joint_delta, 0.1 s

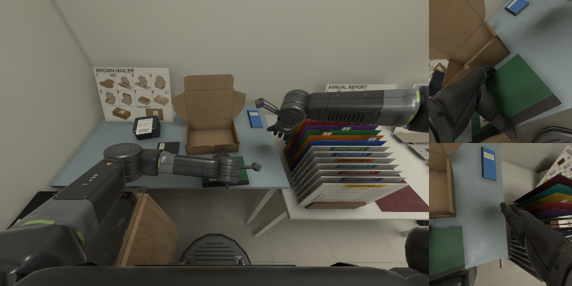R joints 111 47 -122 109 80 -71 98, 446 -230 132, -28 20 -94, 77 -54 -34, 30, tips 56 104 74, 26 144 97, 4 153 102, -18 145 97, -39 119 90. L joints 64 10 -96 102 26 -92 99, 404 -48 5, 0 0 -100, -100 -7 0, 96, tips 15 31 111, 21 -124 111, 4 -124 114, -13 -123 111, -28 -116 93. Torso joints 372. Base. Head 0 49. Camera 71 -1 586, 66 0 -75, 0 -100 0

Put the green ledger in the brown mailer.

R495503507506507504530501t500500500i500500500m500500500r500499501l500502497 L498498498497496498504500t501495503i500502502m499504501r500504502l500500500 B500500500
